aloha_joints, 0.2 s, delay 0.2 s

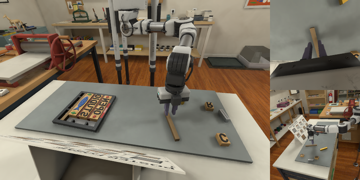R joints -69 94 97 83 85 84 -30, 758 268 66, -1 0 -100, -27 96 0, 21. Torso joints 645. Base. Camera 1160 203 469, -79 -16 -59, -17 98 -4
[-1.196, 1.647, 1.698, 1.456, 1.481, 1.460, -0.519, 0.19, 0.645, 0.000, 0.000, 0.000]

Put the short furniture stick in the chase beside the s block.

[-1.197, 1.623, 1.722, 1.460, 1.509, 1.426, -0.525, 0.23, 0.645, 0.000, 0.000, 0.000]
